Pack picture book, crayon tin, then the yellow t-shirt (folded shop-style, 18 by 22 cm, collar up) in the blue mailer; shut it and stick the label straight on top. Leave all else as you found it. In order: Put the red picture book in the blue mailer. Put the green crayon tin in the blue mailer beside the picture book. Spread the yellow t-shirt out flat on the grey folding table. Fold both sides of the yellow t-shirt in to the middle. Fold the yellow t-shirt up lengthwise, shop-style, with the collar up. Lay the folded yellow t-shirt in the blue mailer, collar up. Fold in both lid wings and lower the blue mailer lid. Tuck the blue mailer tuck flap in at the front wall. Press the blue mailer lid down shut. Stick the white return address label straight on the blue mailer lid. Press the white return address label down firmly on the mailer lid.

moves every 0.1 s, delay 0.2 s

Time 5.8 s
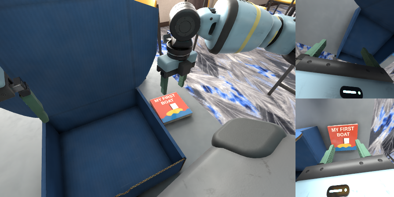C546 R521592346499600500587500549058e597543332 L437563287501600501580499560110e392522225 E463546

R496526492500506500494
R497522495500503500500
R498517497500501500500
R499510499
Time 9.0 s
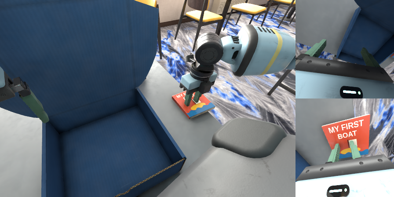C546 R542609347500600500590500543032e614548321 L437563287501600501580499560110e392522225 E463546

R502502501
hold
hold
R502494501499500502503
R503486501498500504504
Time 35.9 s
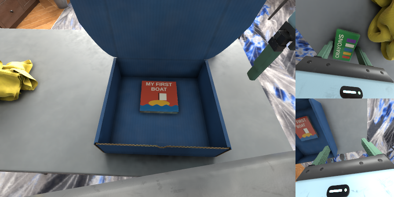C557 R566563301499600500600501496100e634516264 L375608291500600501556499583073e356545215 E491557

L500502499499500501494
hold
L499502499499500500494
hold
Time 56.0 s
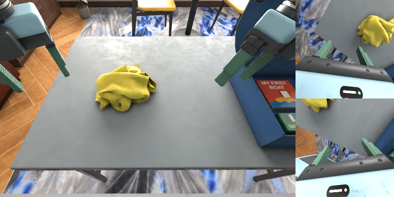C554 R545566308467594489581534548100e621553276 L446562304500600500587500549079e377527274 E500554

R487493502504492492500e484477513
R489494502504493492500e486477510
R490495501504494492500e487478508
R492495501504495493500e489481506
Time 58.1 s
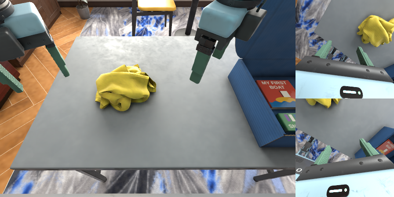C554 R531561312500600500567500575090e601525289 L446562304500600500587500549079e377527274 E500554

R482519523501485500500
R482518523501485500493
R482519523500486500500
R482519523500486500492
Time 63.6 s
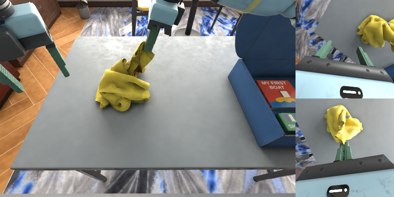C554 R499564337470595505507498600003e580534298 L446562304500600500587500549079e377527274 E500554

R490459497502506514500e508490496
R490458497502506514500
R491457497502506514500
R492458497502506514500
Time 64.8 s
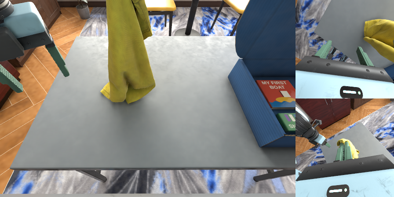C554 R489508334427561531537498593003e587519293 L446561304500600500587500549079e377527274 E500554

R497456499506508511500e501482492
R498457500505508511500e499483493
R499462499504507510500
R499466499504506509500
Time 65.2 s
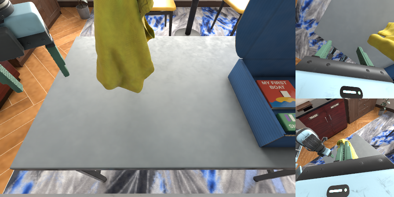C554 R488488334423546544549497587002e587512290 L446561304500600500587500549079e377527274 E500554

R500474500503505507500
R500482500502503504500
R500491500501502502500
R500497500501501501500
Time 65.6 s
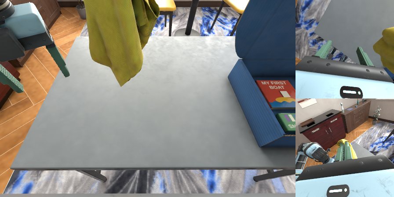C554 R488474333422533553556500583002e585507288 L446562304500600500587500549079e377527274 E500554

hold
hold
hold
E500499
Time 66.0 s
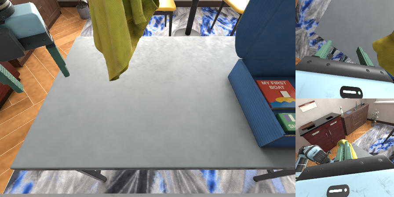C554 R488471333422531555558500582002e585506288 L446562304500600500587500549079e377527274 E500554

E500484
E500456
E500426
E500410
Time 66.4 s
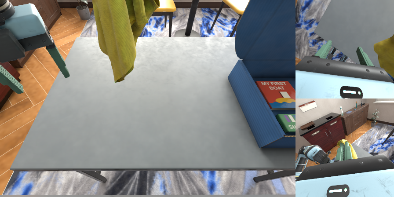C554 R488472333422531555558500582002e585506288 L446562304500600500587500549079e377527274 E500554

E500416
E500443
hold
hold
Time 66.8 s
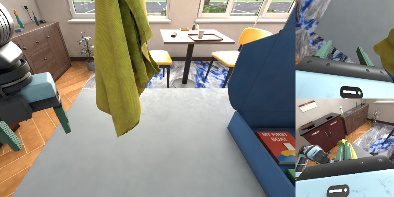C534 R488478331422531555558500582002e585512286 L446568302500600500587500548079e377533272 E500534

hold
hold
hold
hold
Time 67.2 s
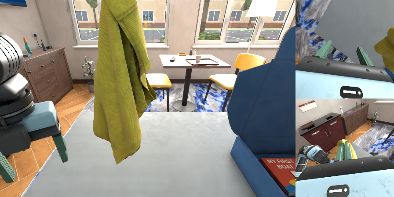C529 R488479331422531555558500582002e585514286 L446570302500600500588500548079e377535272 E500529

hold
hold
hold
hold
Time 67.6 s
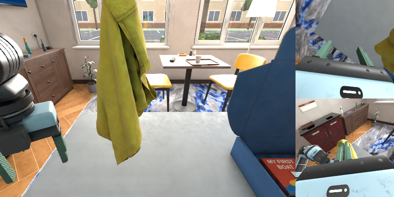C529 R488479331422531555558500582002e585514286 L446570302500600500588500548079e377535272 E500529

hold
hold
hold
hold
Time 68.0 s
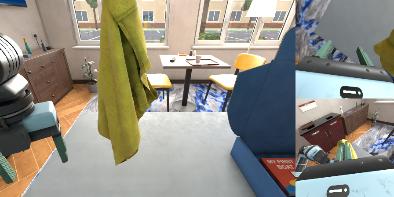C529 R488479331422531555558500582002e585514286 L446570302500600500588500548079e377535272 E500529

hold
hold
hold
E500499
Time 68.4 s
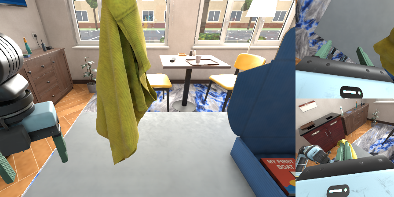C529 R488479331422531555558500582002e585514286 L446570302500600500588500548079e377535272 E500529

E500484
E500456
E500427
R500500500 E500411
E500417
E500442
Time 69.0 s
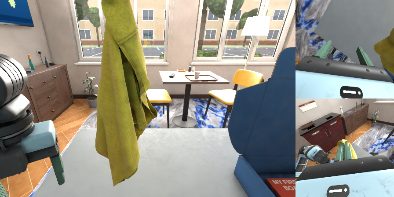C523 R488481331422531555558500582002e585516286 L446571302500600500588500548079e377536272 E500523

hold
hold
hold
hold
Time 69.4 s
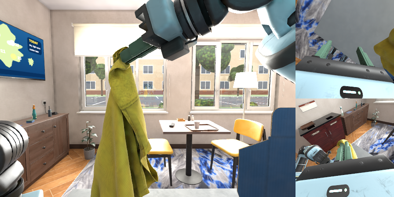C504 R488487332422531555558500582002e585522287 L446577303500600500588500548079e377542273 E500504

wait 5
E500504
E500523
E500553
E500587
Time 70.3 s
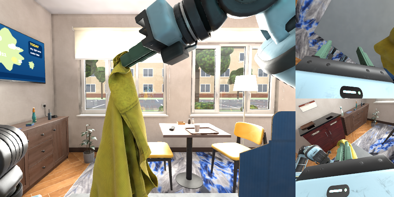C503 R488487332422531555558500582002e585522287 L446578303500600500588500548079e377543273 E500503

E500614
E500630
E500630
E500614
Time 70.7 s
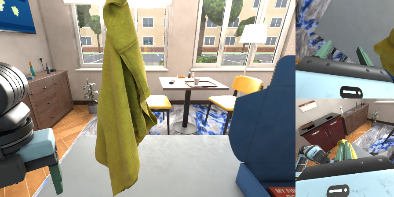C525 R488481331422531555558500582002e585515286 L446571302500600500588500548079e377536272 E500525

E500585
E500550
hold
hold
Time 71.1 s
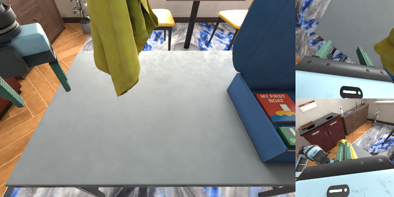C552 R488472333422531555558500582002e585507288 L446562304500600500587500549079e377527274 E500552

hold
hold
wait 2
R491500508
R482501516
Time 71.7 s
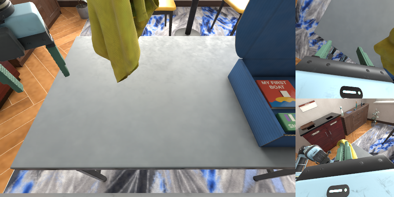C554 R488472333422531555558500582002e585506288 L446562304500600500587500549079e377527274 E500554

R473503524499500499500
R467503529
R465505530499500499500
R467507528
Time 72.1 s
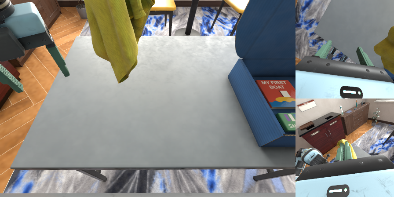C554 R481472340422532554557500582002e577506290 L446562304500600500587500549079e377527274 E500554

R470508526500501499500e464497498
R474510524500501499500
R478511519499500499500
R481512516499500499500
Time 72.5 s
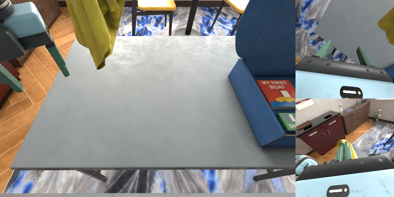C554 R466475352423534554557500582002e560505291 L446562304500600500587500549079e377527274 E500554

R486513512
R490514509500501499500
R496515505499500498500
R499518500498500497500
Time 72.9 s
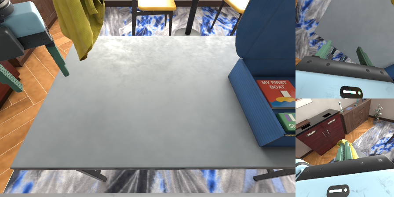C554 R458481360424536554558500582002e548506290 L446561304500600500587500549079e377527274 E500554

R505522496497500496500
R509526492497500495500
R514531489497500495500e529511509
R516534485496500495500e531510508
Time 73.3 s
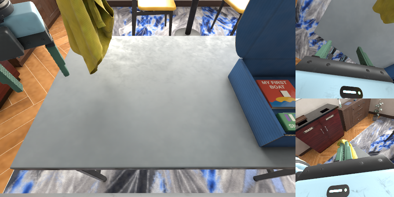C554 R458490359426542552557499582002e549509292 L446561304500600500587500549079e377527274 E500554

R517534484496500495500
R517534484496500495500
R517532485496500495500
R516529485497499495500
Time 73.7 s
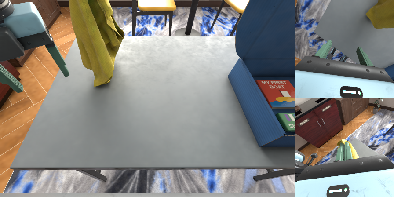C554 R464503354429549551558499582002e562514295 L446562304500600500587500549079e377527274 E500554

R516527485497498495500
R516528485496498495500
R516527485496498495500e519506499
R517527484497498494500
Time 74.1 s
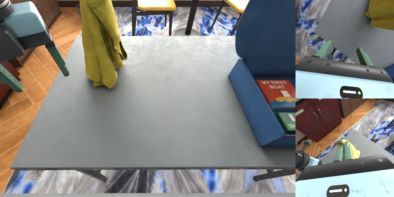C554 R471516347432556547556499583002e572520297 L446561304500600500587500549079e377527274 E500554

R517525483497498494500
R516525484497499495500
R510515491498499497500
R504505497
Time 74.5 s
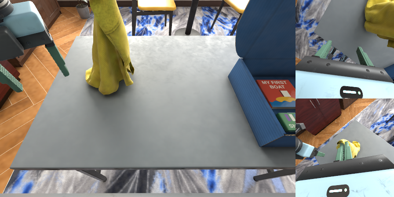C554 R479529339436564542554499584002e581523296 L446561304500600500587500549079e377527274 E500554

R500500500
hold
hold
hold
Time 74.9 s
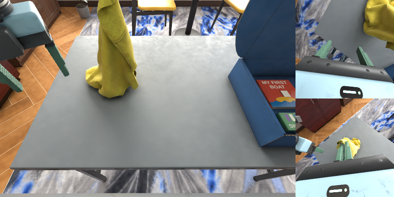C554 R481531337437566540553499585002e584525296 L446561304500600500587500549079e377527274 E500554

R508510493499499498500
R516521485497499496500
R520526483496499495500
R519526483496498494500
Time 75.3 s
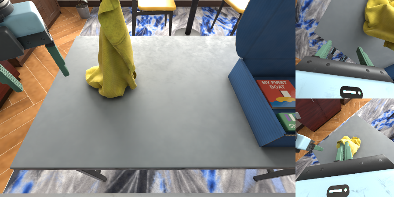C554 R483535335438568539552499585002e585525296 L446561304500600500587500549079e377527274 E500554

R519525482497498494500e519505494
R519525482497498495500
R520524483497498495500
R520525483496498494500
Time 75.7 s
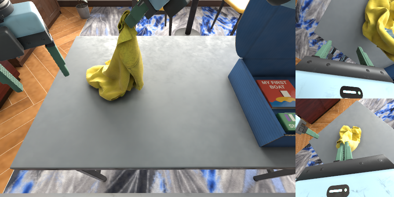C554 R491546328442574535550499586002e593529294 L446562304500600500587500549079e377527274 E500554

R519524483496498494500
R519524482497498494500
R520524482497498494500
R520523483497497494500
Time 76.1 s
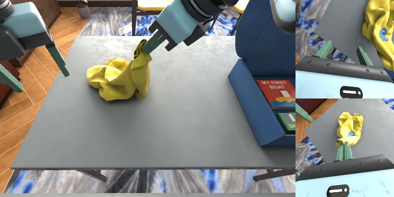C554 R500557320448580529547499588002e600533291 L446562304500600500587500549079e377527274 E500554

R520524483497497494500
R520524483497498494500e515504491
R520523482497498493500
R521523482497497493500
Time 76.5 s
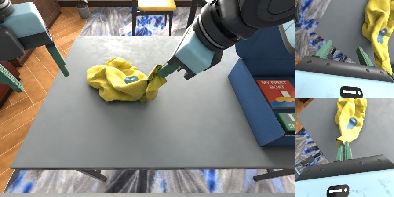C554 R507566313453585524544499590002e607537288 L446562304500600500587500549079e377527274 E500554

R521523482497497493500
R521523483497498493500
R521522482497498494500
R521522482497497494500
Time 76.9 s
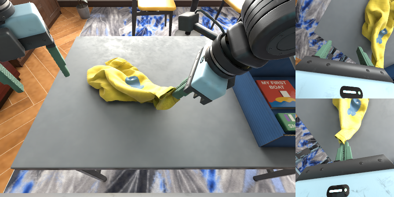C554 R517577304462591518540499591002e613539284 L446562304500600500587500549079e377527274 E500554

R522522482497497493500
R522521482497497493500
R520519484497498494500
R517517486497498495500
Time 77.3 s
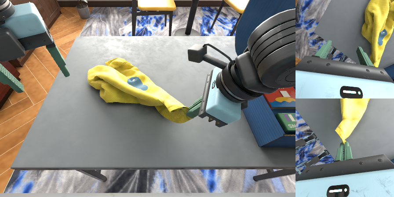C554 R527587296471595513537499593002e618543279 L446562304500600500587500549079e377527274 E500554

R513513489498499496500
R509508493499499497500
R504504496e502496498
Re502496499
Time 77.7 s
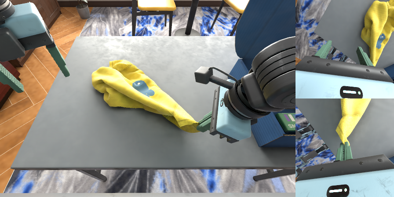C554 R534594291477597509535499594002e622545276 L446562304500600500587500549079e377527274 E500554

hold
hold
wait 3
B500503500
B500510500
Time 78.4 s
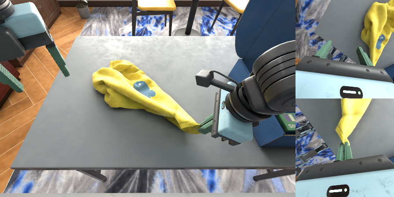C554 R534594290477597509534499594002e623544275 L446562304500600500587500549079e377527274 E500554

B500519500
B499526501
B499530501
B499529501
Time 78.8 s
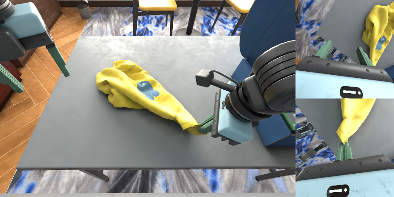C554 R534594290477597509534500594002e624544275 L446562304500600500587500549079e378527274 E500554

B500526500
B500520500
B500513500
hold
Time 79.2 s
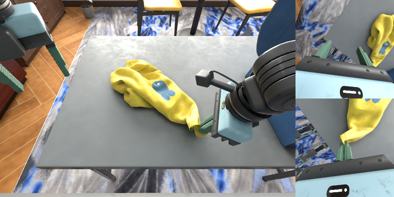C554 R534594290478597509534499594002e624544275 L446562304500600500587500549079e378527274 E500554

hold
hold
hold
hold
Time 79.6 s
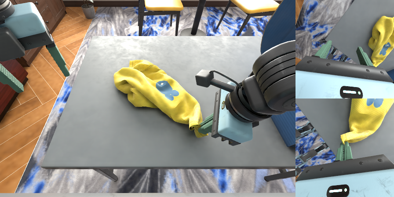C554 R534594290477597509534499594002e622544275 L446562304500600500587500549079e377527274 E500554

hold
hold
R498494504500500502500 L499500500
R495487509501500503500 L496500501500499500500
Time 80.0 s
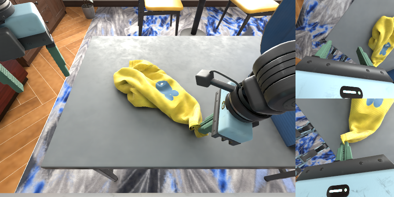C554 R534594290477597509534499594002e623544275 L446562304500600500587500549079e377527274 E500554

R493480514502500505500 L494500501
R491474518502500506500 L493500501500499500500
R490470521503501507500 L492500501500498500500
R489468521503501508500 L491500502
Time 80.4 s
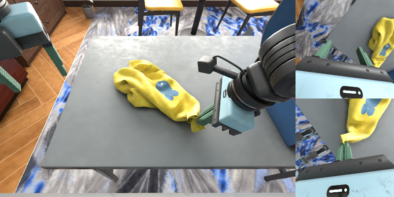C554 R532588295472595511534500594002e623543275 L444562305500600500587500549079e376527273 E500554

R490467521503501508500 L491500502500499500500
R490467522503500508500e497489502 L491500502500498500497
R491467522503500508500 L491500502
R491467521503501508500 L491500501500498500500
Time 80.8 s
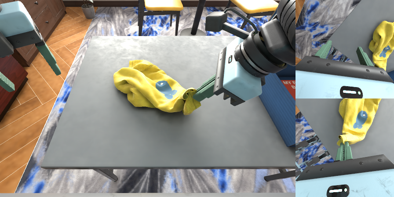C554 R528575303463592515536500593002e622540276 L441562305500600500586500551079e374528271 E500554

R492467520503501508500 L491500501
R492466520503501508500 L491500502500499500500
R493466520503500508500 L492500502500498500500
R494465520503500508500 L492500501
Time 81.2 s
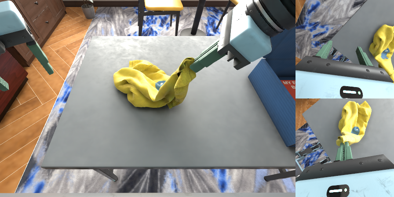C554 R524559314451585520537500593002e620536277 L436562306500600500584500554076e372529269 E500554

R495464519503500508500e494490503 L491500501500499500500
R496465519503500507500e494489503 L491500502500498500500
R496465519502500507500e493490504 L491500502
R496465518502499507500 L492500502500498500497
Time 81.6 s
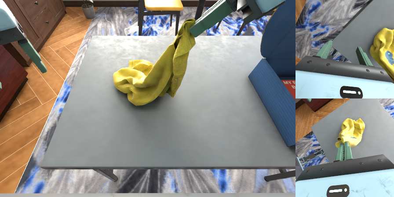C554 R521543322442578523537500593002e617532279 L432561307500600500583500555076e370529267 E500554

R496466518503499507500 L491501501
R497464518503499507500 L491500501500498500500
R497464517503499507500 L491500501
R497464517502499507500 L491500502500499501500
